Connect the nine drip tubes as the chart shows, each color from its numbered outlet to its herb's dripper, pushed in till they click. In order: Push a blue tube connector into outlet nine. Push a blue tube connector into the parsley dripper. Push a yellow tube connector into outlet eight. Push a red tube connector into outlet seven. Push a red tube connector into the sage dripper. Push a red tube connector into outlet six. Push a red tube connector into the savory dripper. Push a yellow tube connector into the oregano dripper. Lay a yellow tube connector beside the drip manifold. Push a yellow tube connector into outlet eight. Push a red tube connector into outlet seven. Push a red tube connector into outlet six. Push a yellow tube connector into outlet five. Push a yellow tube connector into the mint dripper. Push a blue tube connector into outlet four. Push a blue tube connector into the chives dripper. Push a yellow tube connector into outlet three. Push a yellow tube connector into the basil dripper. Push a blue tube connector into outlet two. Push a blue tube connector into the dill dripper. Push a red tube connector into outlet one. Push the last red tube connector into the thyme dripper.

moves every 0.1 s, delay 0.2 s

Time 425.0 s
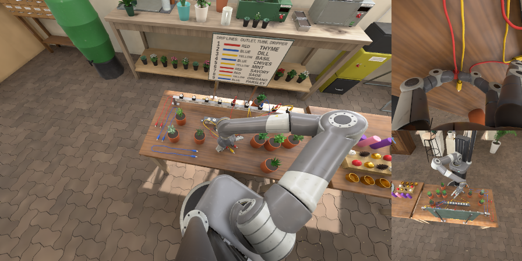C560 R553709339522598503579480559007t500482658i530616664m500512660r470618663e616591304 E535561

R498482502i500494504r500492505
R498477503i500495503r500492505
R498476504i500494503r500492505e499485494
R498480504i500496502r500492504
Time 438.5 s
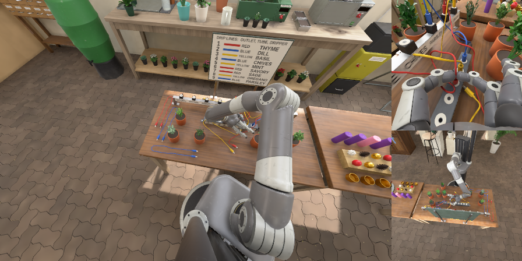C560 R586695380587549512514499401001t500485658i530604672m500509660r470605671e570584327 E535561

R498504500i500495502r500496502
R498506499
R498507499t500515491i500496502r500499500
hold
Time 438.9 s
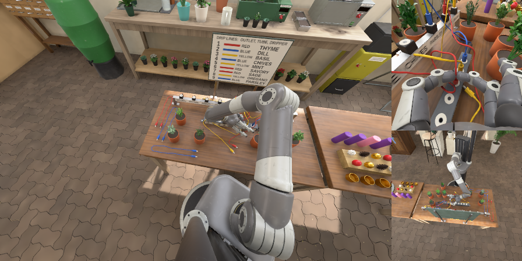C560 R586695380587548512514499401000t500485658i530599675m500509660r470598675e569585327 E535561

Rr500499500
R499503499r500498501
R499501499
R498500499e502501500
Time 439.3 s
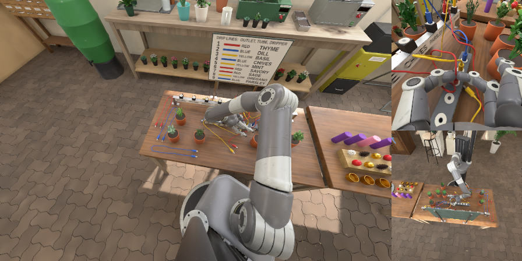C560 R586696380587548512514499401000t500485658i530595676m500509660r470596676e569585328 E535561

Re502502500
hold
hold
R499500500
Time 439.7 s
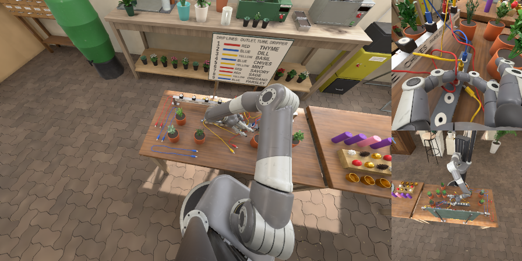C560 R586696380587549512514499401000t500485658i530595676m500509660r470595676e570585327 E535561

Rt500513492i500503498m500479486r500502499
Rt500504497i500514492m500492493r500514492
Rt500494499i500522487m500508498r500519489
Rt500490501i500521487m500513500r500525483
Rt500489502i500516489m500514501
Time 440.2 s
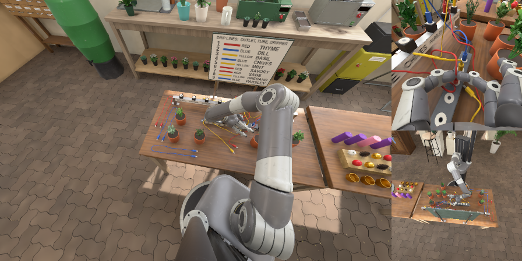C560 R586696380587549512514499401001t500485658i530602672m500509660r470602673e570585327 E535561

R500499500t500492501i500510491m500510501r500512491
Rt500497500m500504501
Rm500501500
Ri500505496m500499500
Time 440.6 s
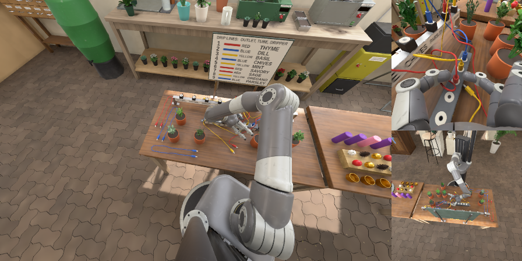C560 R586695380586549512514499401025t500475658i530622659m500523660r470624658e570585327 E535561

Ri500505496
R498499499
R495498499
R489495498
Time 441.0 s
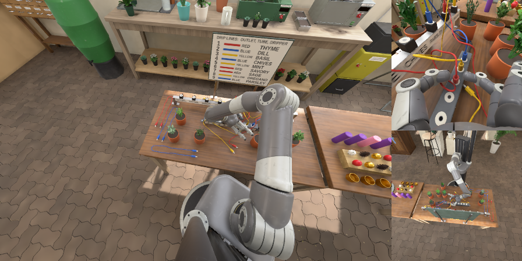C561 R585695380586549512514499401025t500475658i530624658m500523660r470625657e570585327 E535561

R482491497
R477484497499498502500
R475474496497496504500e499478492
R477468495496495506500e505472487
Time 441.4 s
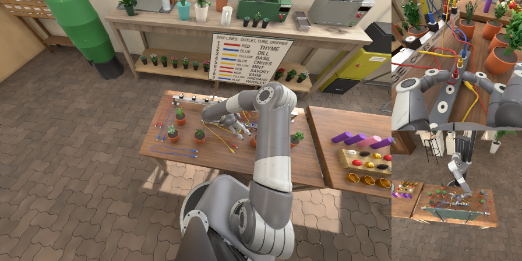C561 R579692379586549512515499401025t500475658i530625657m500523660r470625657e567583327 E535561

R480468494496493507500e510469483
R485474493495491508500e517471481
R491481491495489509500e525476480
R496488490496488509500
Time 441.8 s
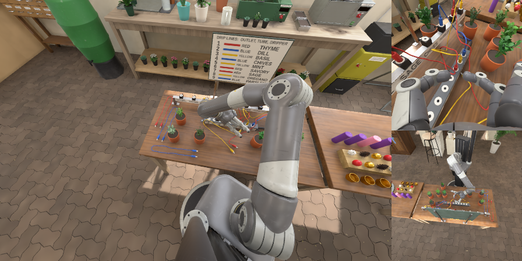C561 R569679377580558518525495403025t500475658i530625657m500523660r470625657e568571322 E535561

R498490490496487510500
R498491489495487510500
R498492489494487509500
R498492490494487509500e532492476
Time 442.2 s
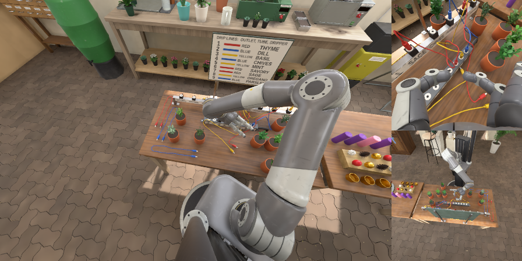C560 R567674373566570527544494410025t500475658i530625657m500523660r470625657e580562312 E535561

R498492490493488509500e533495475
R499492490493488508500e531497475
R498492490493487508500
R498492490492487508500
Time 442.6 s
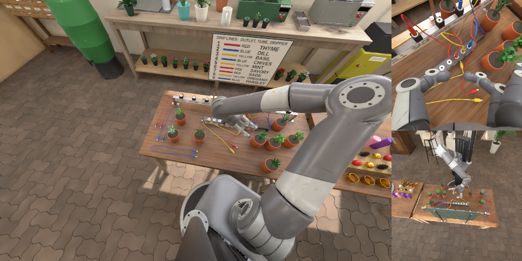C560 R565670368549581532563492423025t500475658i530625657m500523660r470625657e597557299 E535561

R499492491492487507500
R498493491492487506500
R498493491492487506500e525509482
R499495491491488506500e525513485
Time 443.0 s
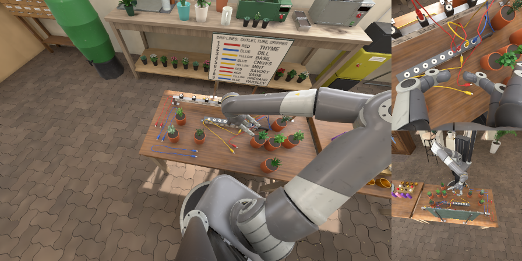C560 R564667364535588531577491437025t500475658i530625657m500523660r470625657e606557291 E535561

R500499491490488506500
R500504492490488505500
R501507493490488504500
R502508493490488504500
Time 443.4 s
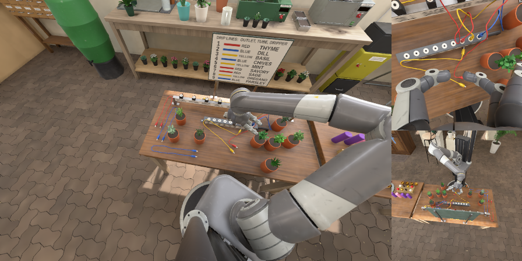C560 R563666359521595522590490456025t500475658i530625657m500523660r470625657e617563283 E535561

R502509492490488504500
R502509492489488503500e510519503
R502509492489488502500e507518506
R502509493489488501500e504515508
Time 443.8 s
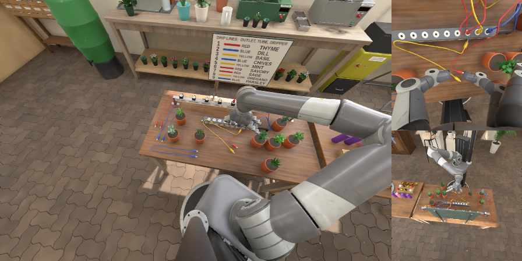C560 R564670356513599510597490476025t500475658i530625657m500523660r470625657e622571284 E535561

R501510492489488501500
R501510493489489501500
R501509493489489500500
R501509492489488499500
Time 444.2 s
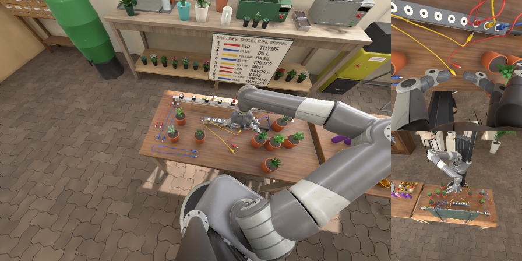C560 R564674352510599498599490493025t500475658i530625657m500523660r470625657e624576286 E535561

R501509492490488499500
R501509492490488498500
R501509493489488497500e491508517
R500510493489488497500
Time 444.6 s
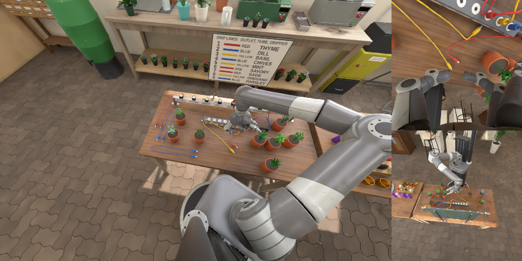C560 R565678348514598483598489516025t500475658i530625657m500523660r470625657e621580293 E535561

R500510492490489497500
R501510492490489496500
R501512493490488495500
R501519493491488495500
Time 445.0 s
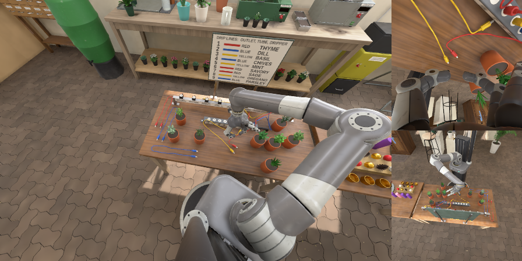C560 R566682345521594472594488533025t500475658i530625657m500523660r470625657e617582299 E535561

R501527493492489495500e488521520
R502533494492491496500e489528520
R502536496493493496500e489527518
R501531497496494497500e491524514
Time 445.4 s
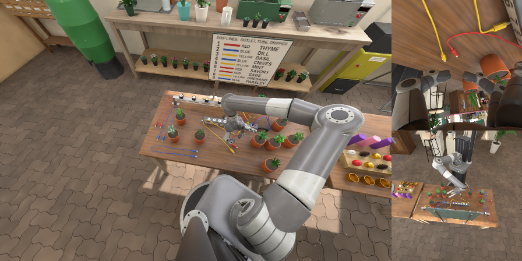C560 R566692342533587464586488550025t500475658i530625657m500523660r470625657e612588307 E535561

R500521498498496498500
R500511498
R500504499
hold
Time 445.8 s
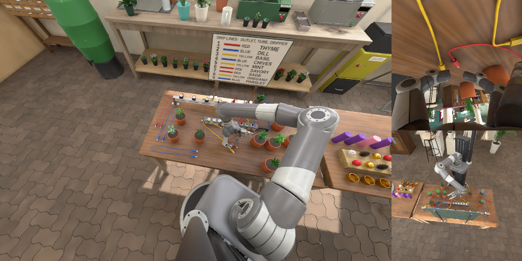C561 R567704340540583461581488557025t500475658i530625657m500523660r470625657e607599314 E535561

hold
R500500500
R500501500
R500504500
R500509500
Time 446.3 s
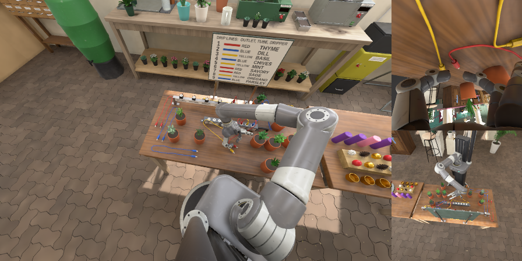C560 R567704340539583462581488557025t500475658i530625657m500523660r470625657e608599313 E535561

R500513500
R500515500
R500512500
R500506500
